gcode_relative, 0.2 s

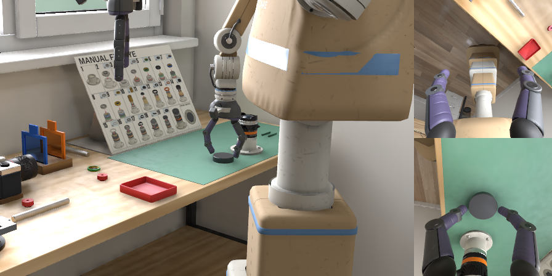R 106 -574 28, 0 -1 -100, 86 -52 0, 59, tips 0 -39 146, 0 37 146. L 347 -13 351, 0 0 -100, 0 -100 0, 126, tips 0 75 146, 0 -74 147. Base. Camera 260 1179 546, -6 -96 -26, -100 5 3

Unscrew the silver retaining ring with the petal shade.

T1 G91 G1 X0.2 Y0.2 Z31.9 A-0.1 B0.0 C-3.8 S65.0
T1 M100 (thumb) 0.0 -3.1 0.0
T1 M100 (index) 0.0 5.4 0.2
